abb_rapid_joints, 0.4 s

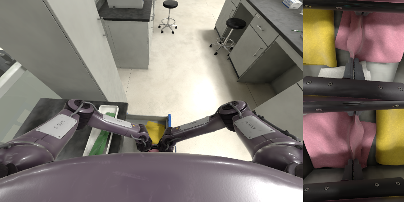R joints 53 19 -125 91 -41 -36 70, 232 -74 696, 0 0 -100, 100 -5 0, 2. L joints 53 13 -124 85 -45 -33 65, 249 39 696, 0 0 -100, -100 9 0, 2. Torso joints 835. Base. Head 0 58. Camera 124 0 1531, 53 0 -85, 0 -100 0
T_ROB_R: MoveAbsJ [52.9,19.0,-124.9,90.6,-41.2,-35.6,69.6], vmax, fine, tool0;
T_ROB_R: g_MoveTo 1.9;
T_ROB_L: MoveAbsJ [53.4,12.6,-123.5,85.4,-44.7,-32.6,65.0], vmax, fine, tool0;
T_ROB_L: g_MoveTo 2.3;
Set_torso [834.8];
Set_base [0.0,0.0,0.0];
Set_head [0.0,57.9];

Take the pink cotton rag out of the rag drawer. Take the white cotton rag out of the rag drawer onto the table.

T_ROB_R: MoveAbsJ [53.0,19.2,-124.8,91.3,-41.6,-35.9,69.9], vmax, fine, tool0;
T_ROB_R: g_MoveTo 0.0;
T_ROB_L: MoveAbsJ [53.4,12.6,-123.4,85.7,-44.9,-32.8,65.3], vmax, fine, tool0;
T_ROB_L: g_MoveTo 0.2;
Set_base [0.0,-0.2,0.0];
